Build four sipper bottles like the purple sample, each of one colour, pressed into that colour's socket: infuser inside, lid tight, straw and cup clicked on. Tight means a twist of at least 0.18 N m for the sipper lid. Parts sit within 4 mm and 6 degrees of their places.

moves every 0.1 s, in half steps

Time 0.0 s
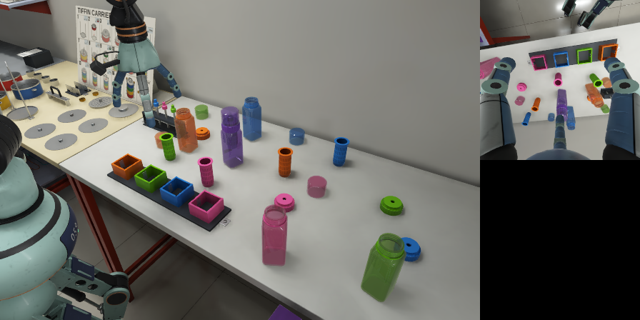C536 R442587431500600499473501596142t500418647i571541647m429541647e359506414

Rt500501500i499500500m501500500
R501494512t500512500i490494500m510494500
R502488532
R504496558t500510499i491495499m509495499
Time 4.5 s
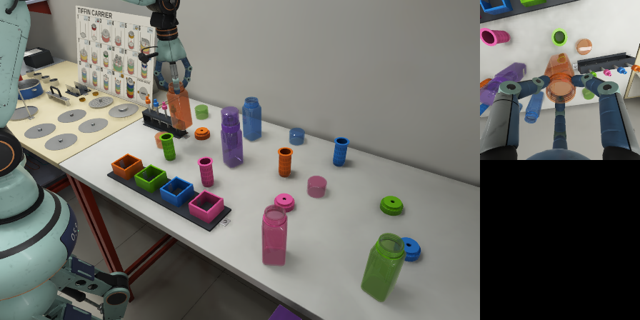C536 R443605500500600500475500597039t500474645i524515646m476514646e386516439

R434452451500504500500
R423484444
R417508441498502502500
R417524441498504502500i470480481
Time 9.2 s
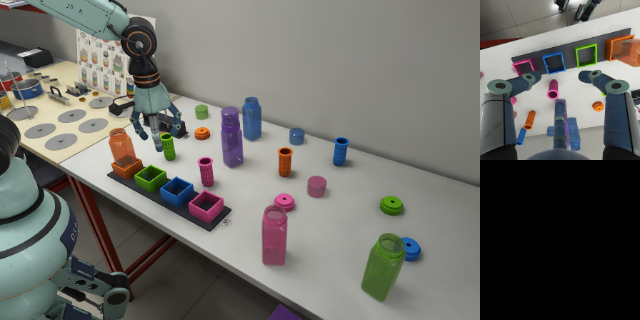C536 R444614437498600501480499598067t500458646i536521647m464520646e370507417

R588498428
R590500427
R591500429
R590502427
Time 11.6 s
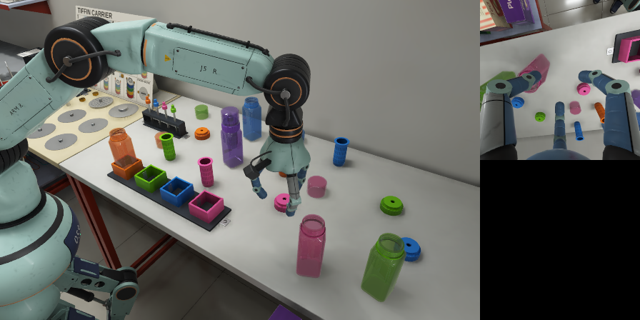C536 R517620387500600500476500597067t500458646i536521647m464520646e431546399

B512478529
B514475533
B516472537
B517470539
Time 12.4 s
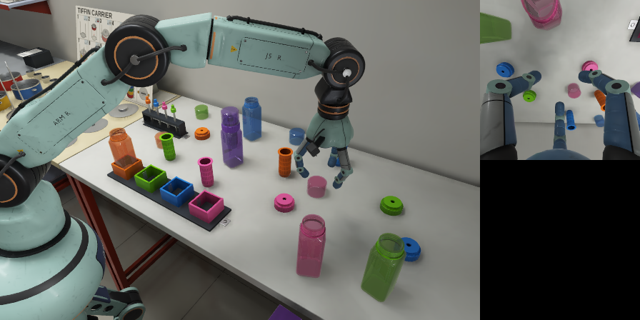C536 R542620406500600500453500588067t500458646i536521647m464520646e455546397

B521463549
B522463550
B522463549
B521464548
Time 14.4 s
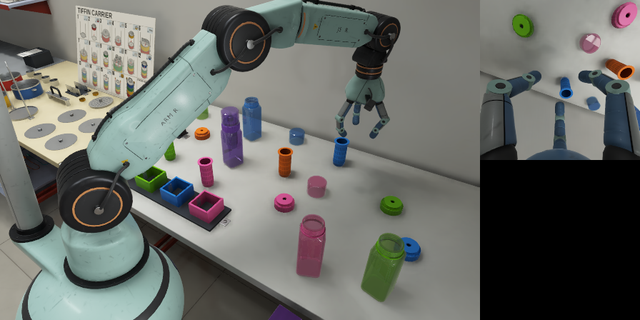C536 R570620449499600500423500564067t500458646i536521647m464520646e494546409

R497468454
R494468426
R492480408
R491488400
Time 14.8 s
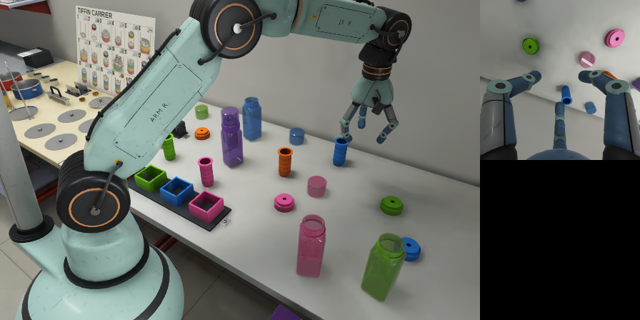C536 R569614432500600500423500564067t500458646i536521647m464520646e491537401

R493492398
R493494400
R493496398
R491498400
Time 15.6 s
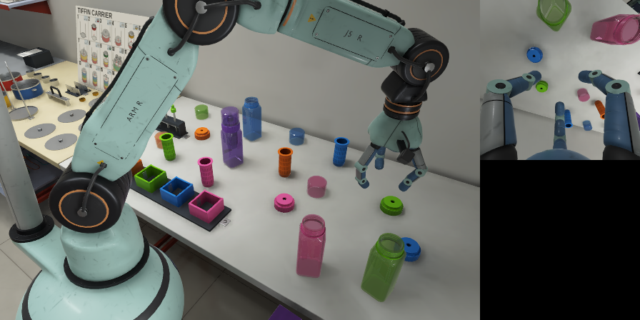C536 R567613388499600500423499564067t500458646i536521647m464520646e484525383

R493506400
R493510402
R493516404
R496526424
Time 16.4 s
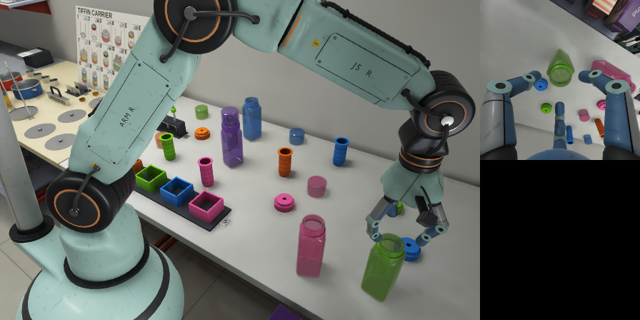C536 R565620361500600500423500564067t500458646i536521647m464520646e485525373

hold
R500524500
R500548500
R500554500
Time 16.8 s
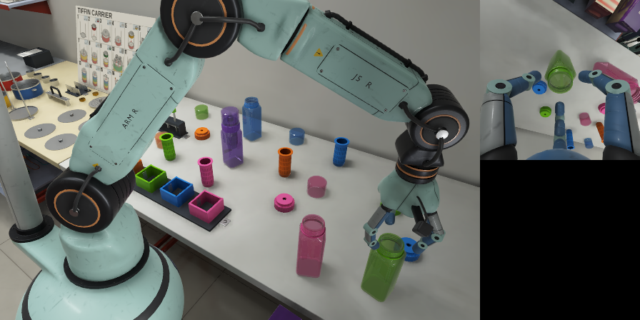C536 R565627361500600500423500564067t500458646i536521647m464520646e487526373

R500544500
R498526500
hold
hold
hold
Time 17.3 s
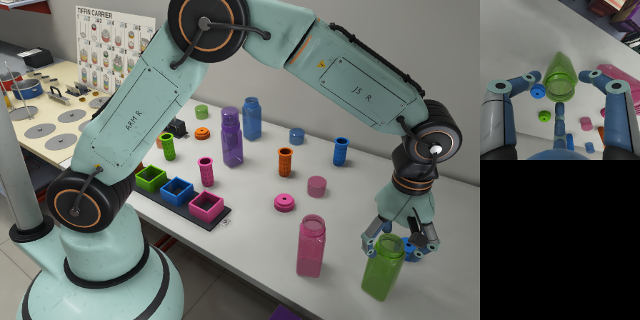C536 R565631362500600500423500564067t500458646i536521647m464520646e488528373

hold
Rt500512500i490494500m510495500
hold
Rt500512500i490494500m510495500
Rt500510500i490495500m510494500
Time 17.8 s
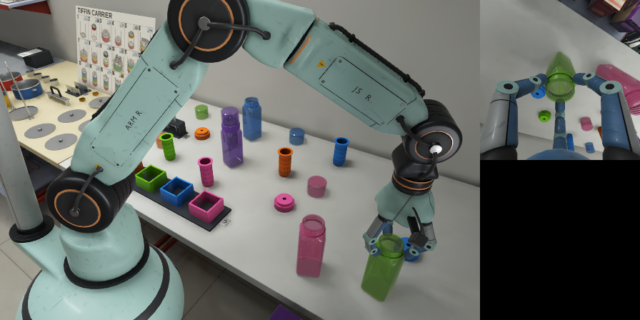C536 R565631362500600500423500564046t500470647i527515647m473516646e488528373

Rt500506498i492496497m507496498
Rt500515493i480489490m519489491
Rt500524488i470482481m529483482
Rt500525488i469482481m531482481
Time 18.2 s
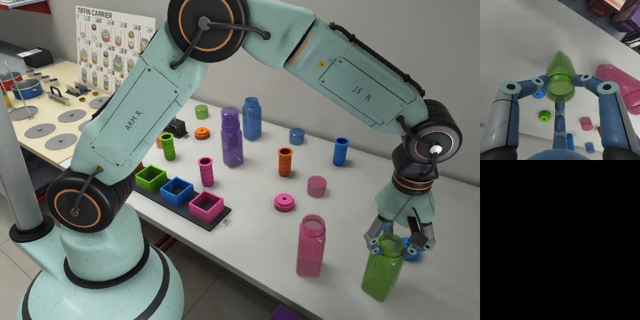C536 R565631362500600500423500564039t500473646i524514646m475514646e488528373

R498488504m531483481
R491466513
R478454535500498500500
R459458561500496500500
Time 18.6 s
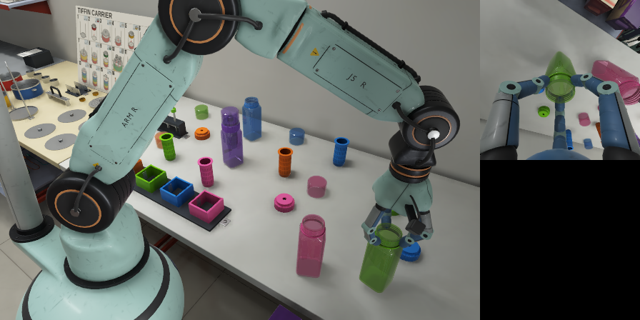C536 R563625365500600500423500563039t500474646i524514646m476514646e484525374

R446466578500496500500
R441470585
R441474583502496502500
R439476583
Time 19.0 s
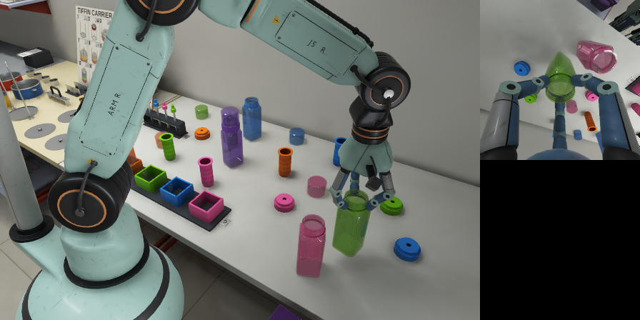C536 R550618383501600500421501561039t500474646i524514646m476514646e471517381

R437478584500496502500
R435480582
R432480580502498502500
R431480580502496502500
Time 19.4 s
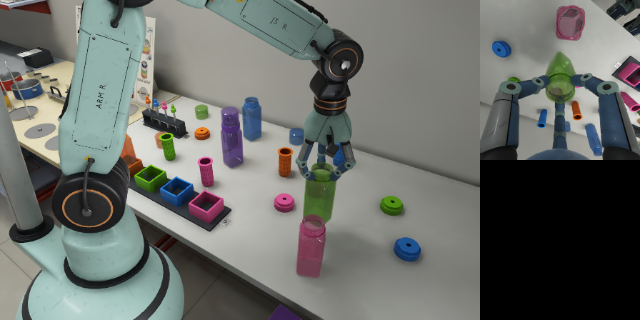C536 R536614400501600500420501559039t500474646i524514646m476514646e459512386

R430480578
R428480576500498502500
R426482575500496502500
R424482573
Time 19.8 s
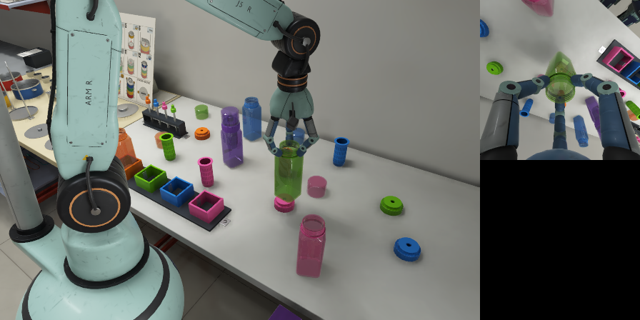C536 R520609417501600499418501557039t500474646i524514646m476514646e447509386

R421484569502496502500
R419484567
R419484565502498502500
R415484564500496502500
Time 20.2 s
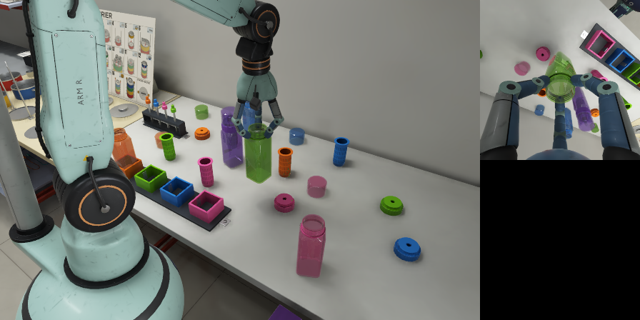C536 R502606431501600500417501555039t500474646i524514646m476514646e438507383

R412484560
R410486556502498502500
R409488552502496502500
R407488549
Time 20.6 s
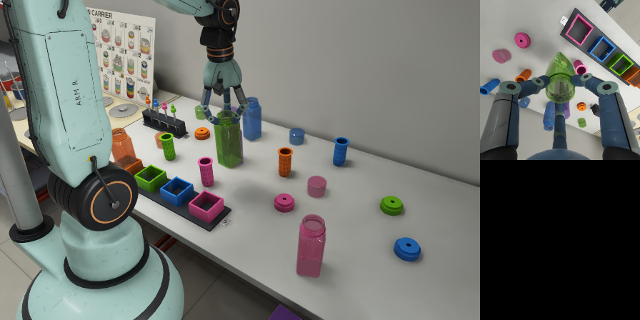C536 R482603443501600500415501553039t500474646i524514646m476514646e433506379

R402490545500496504500
R400494541
R399496535500498502500m531484482
R399498529500496502500
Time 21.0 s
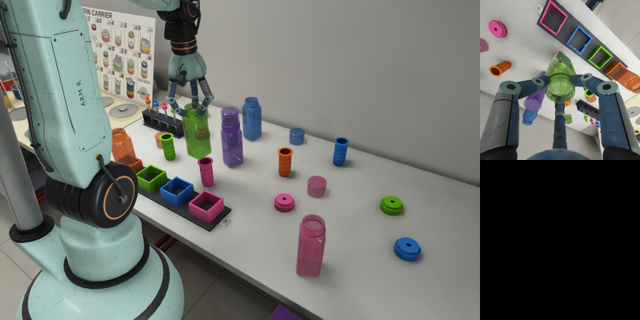C536 R460601452501600499414501551039t500474646i524514646m476514646e433505376

R398504522
R395510516502496504500
R396518510
R401530501500498502500
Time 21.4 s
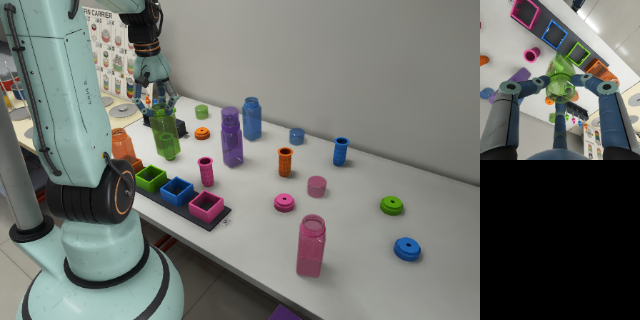C536 R438603455501600500413501549039t500474645i524513646m476514646e434506375

R417544497498496502500
R445552496
R472546497
R490522499
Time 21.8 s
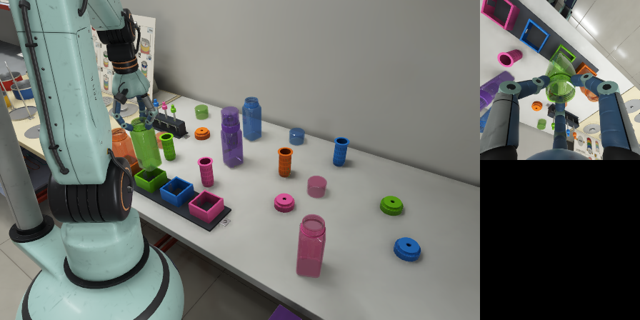C536 R425613454501600500412501547039t500474645i524513646m476514646e435506380

hold
hold
R500500500
R498508498502500502500
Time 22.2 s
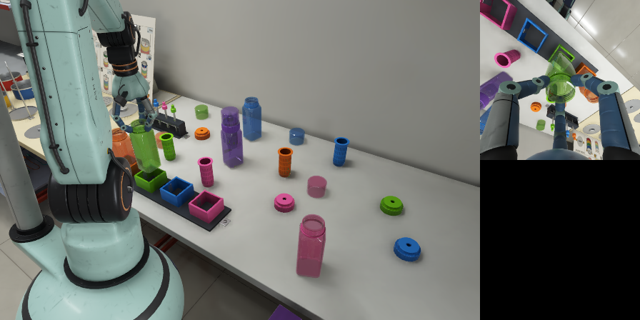C536 R424614454500600500412500547039t500474645i524513646m476514646e435506380

R496520496
R497528494
R498530498
R500534500
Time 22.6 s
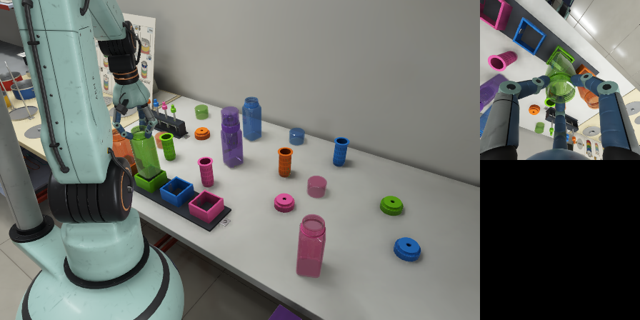C536 R424619453499600501412499547039t500474645i524513646m476514646e435506382

R500540500
R500544500
R500540500
R500532500
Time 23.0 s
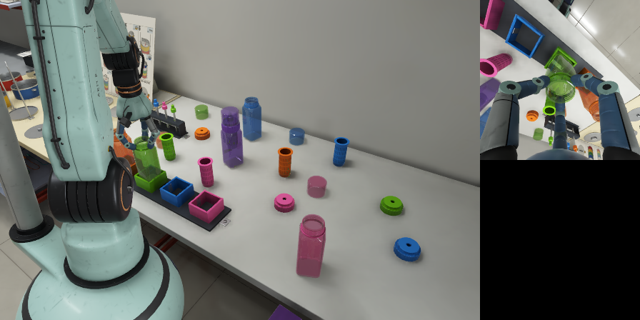C536 R424628454499600500412499547039t500474645i524513646m476514646e434507389

R500524500
R502520500m530482482
R502520500500500500500
R502520500
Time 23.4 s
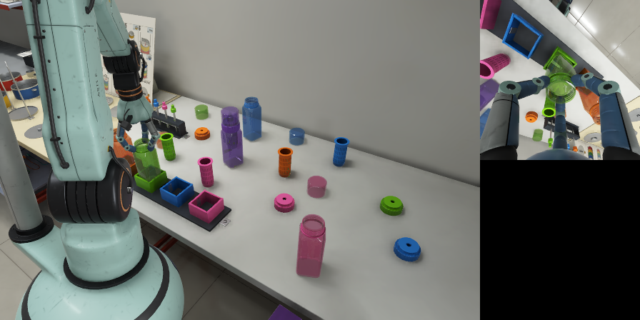C536 R423629453498600501412498547039t500474645i525513645m476514645e434507389

hold
hold
R502506500
R500494500
R500494500
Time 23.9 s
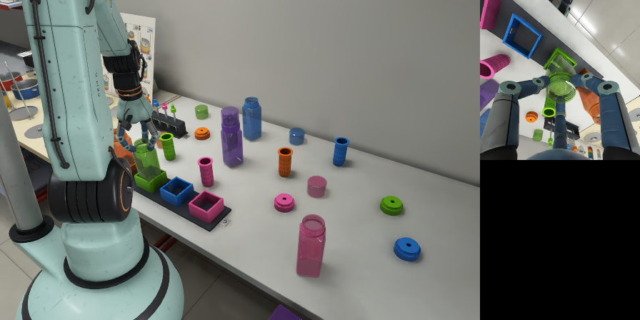C536 R423629453499600501412499547039t500474645i525514646m476514645e434507389

R502494500
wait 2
R500498500t500512495i483490492m516490493
Rt500499500i499500500m501500500
R502474502t500498500i502501500m498501500
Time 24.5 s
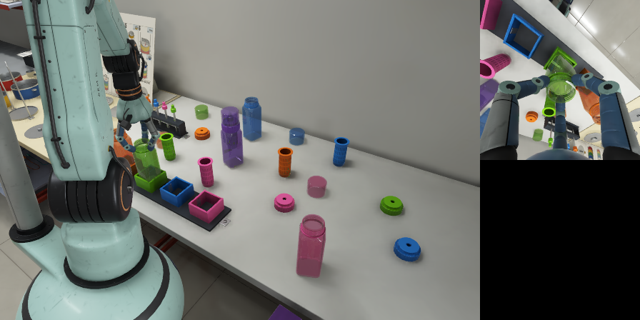C536 R423628453499600501412499547042t500473646i526515646m475516646e434507389

R505450506t500496500i503502500m497502500
R523444522t500489500i508505500m491505500
R543456545t500487501i509506500m490505501
R556472566
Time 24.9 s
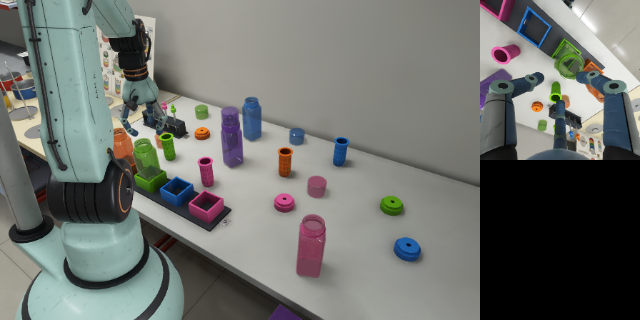C536 R430617460499600501412498547062t500461646i534519646m467520646e435507386

R563482575m495502500
R565488577i501501500
R565490579
R567494581
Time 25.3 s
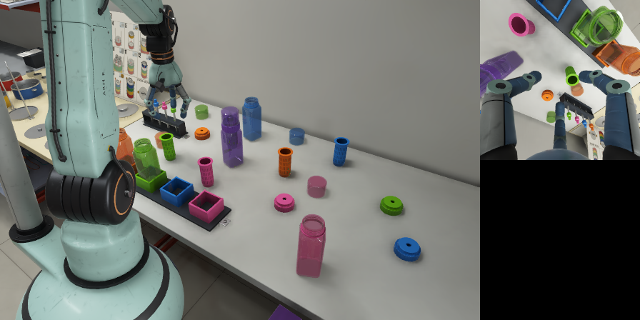C536 R444615478498600500412498547067t500459646i536521646m464521646e437510399

R567496579
R569496577t500499500
R571496575
R573498572
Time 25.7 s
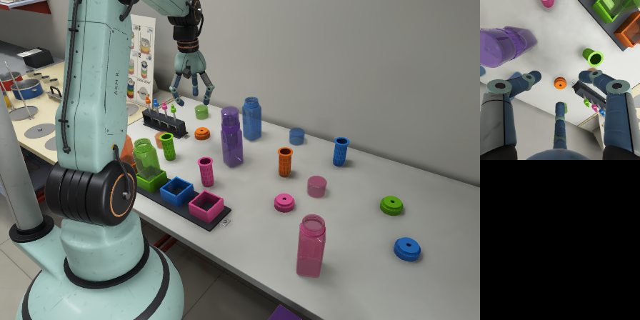C536 R459614495499600500412499548068t500458646i536521646m464521646e442517414

R576500570
R580500566
R581502561502500498500
R587504555
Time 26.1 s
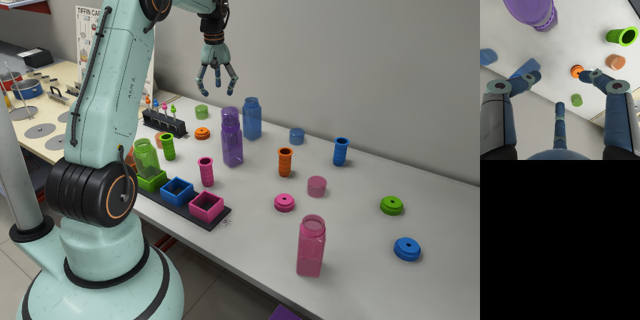C536 R476614509499600500412499548068t500458646i536521646m464521646e450527427

R590506548
R593508540
R594514530500500498500
R580524517
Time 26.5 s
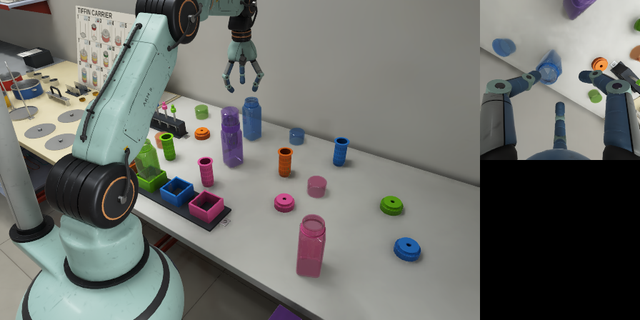C536 R496617517499600500412500548068t500458646i536521646m464521646e460541437

R559528507
R530518501
R508506499
hold
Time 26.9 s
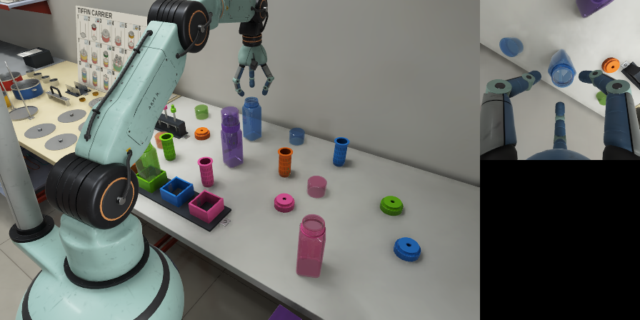C536 R502620517500600500412500548068t500458646i536521646m464521646e465547439

hold
R496524500
R492548501
R494554503
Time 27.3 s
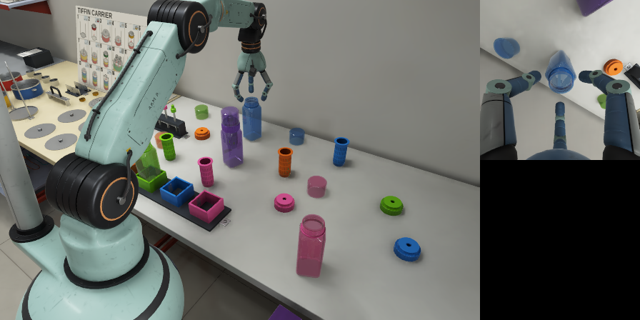C536 R501626517500600500412500548068t500458646i536521646m464521646e464547440

R498544502
R500524500
R500508498
hold
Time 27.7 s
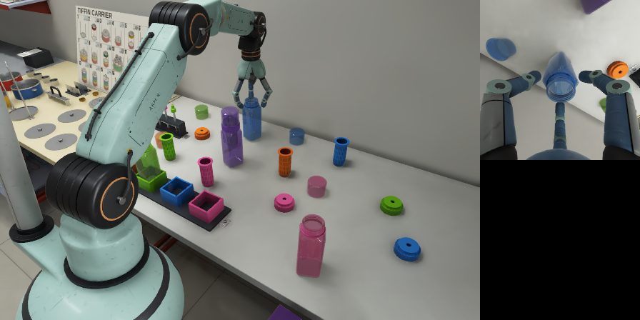C536 R501631517500600500412500548068t500458646i536521646m464521646e465549440

hold
Rt500505500i495497500m505497500
Rt500512500i490494500m510494500
Ri490494500m510494500
Rt500511500i490494500m510494500
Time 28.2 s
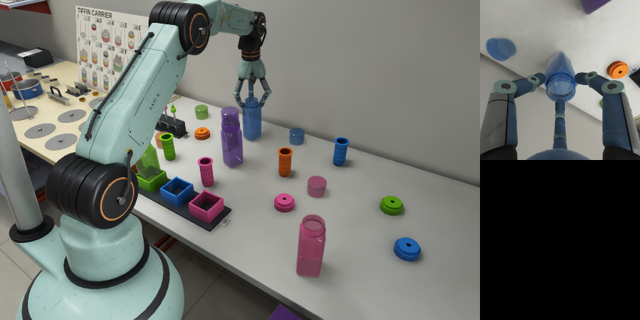C536 R501631517500600500412500548050t500468646i529517646m471517646e465549440

Rt500502500i499499500m501499500
Rt500506498i491495497m508495497
Rt500516493i479488490m520488490
Rt500525489i469482482m531482482
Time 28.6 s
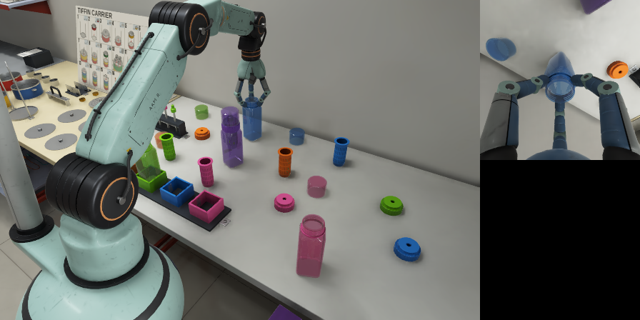C536 R501631517500600500412500548040t500472646i524514646m475514646e465549440

R498496500t500525489i470483482m531483482
R492470499500498500500
R479444494500494500500
R450438483500494500500
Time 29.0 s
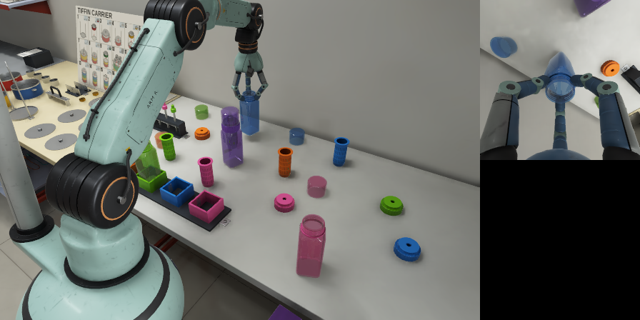C536 R498623516500600500411500545039t500473646i524513646m476514645e463545439

R422446470500494500500
R409458456500494500500
R406468448500492500500
R409474440498494500500
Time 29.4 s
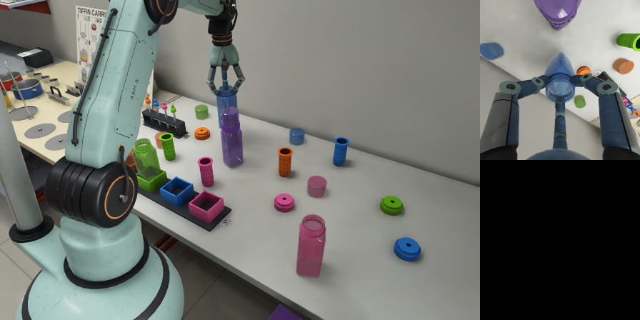C536 R478615506501600501409500541039t500473646i524513646m476514645e452529428

R412480431498494502500
R419484425498494502500
R424486418498494500500
R430488413498494500500
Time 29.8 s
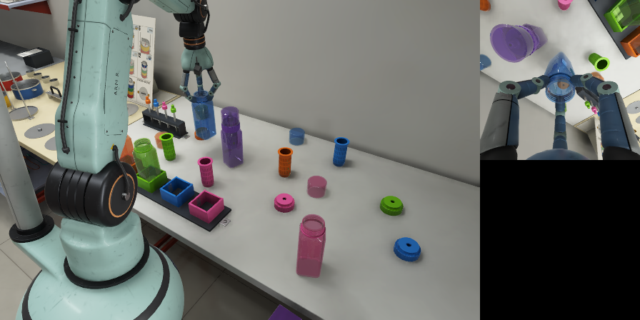C536 R461611489501600501407501537039t500473646i524513646m476514645e443516412

R437488408498492502500m529481482
R445490404498492502500
R452492399498494502500
R460496396498494502500
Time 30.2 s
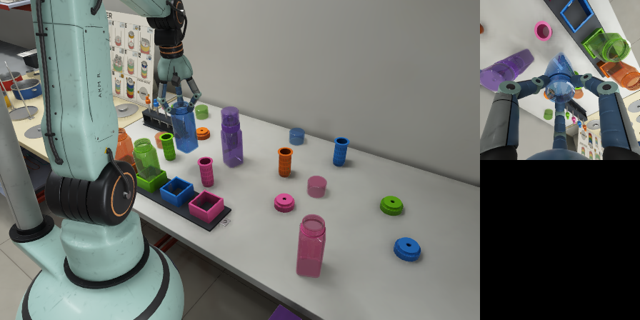C536 R450609468500600501405500532039t500473646i523514645m476514645e437508392

R468498393498494500500
R478502390498494500500
R486508393498494500500
R494518410498494502500
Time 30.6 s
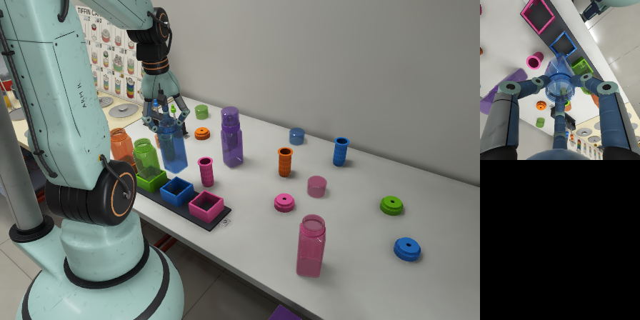C536 R446611444501600501404500527039t500473646i523514645m476514645e433505371

R501524434498494502500
R502518466498496500500
hold
hold
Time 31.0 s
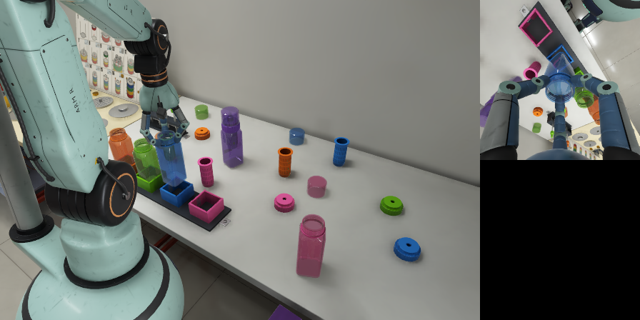C536 R446614438500600501403500525039t500473646i523514645m475514645e430505364

R500500500498500500500
R500502500
R500512500498500498500
R500524500
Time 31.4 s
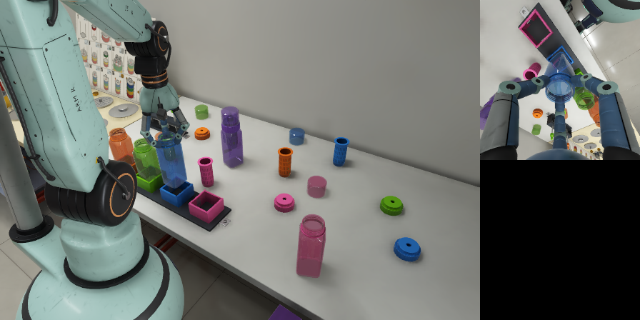C536 R446616438501600499403501525039t500473646i523514645m475514645e431505366

R500530500498500500500
R502530500
R500536500
R500544498
